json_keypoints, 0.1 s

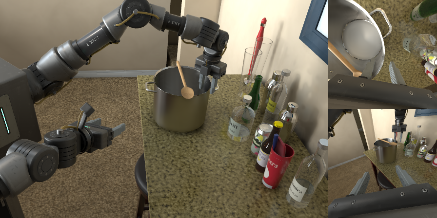R 383 259 271, -20 92 -34, 96 26 13, 73. L 438 723 206, 0 0 -100, 100 -1 0, 40. Camera 922 -216 865, -47 65 -60, 78 62 5
{"right": {"points": [407.5, 148.7, 311.7, 338.7, 247.1, 265.5, 427.7, 271.1, 277.5]}, "left": {"points": [438.4, 722.8, 325.7, 468.3, 722.5, 205.6, 408.2, 723.1, 205.7]}}

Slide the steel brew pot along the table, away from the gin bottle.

{"right": {"points": [407.9, 149.4, 311.1, 339.2, 247.9, 264.8, 428.2, 271.8, 277.0]}, "left": {"points": [438.3, 724.5, 303.3, 468.3, 724.4, 183.3, 408.3, 724.7, 183.3]}}
